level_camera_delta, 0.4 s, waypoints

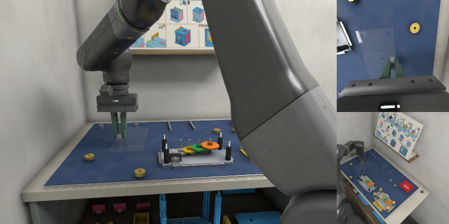R -148 222 600, 0 100 0, -100 0 -1, 11. Base. Camera 1074, 0 25 97, 100 0 0

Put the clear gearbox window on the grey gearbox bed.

R548451491500540500489 B500500500
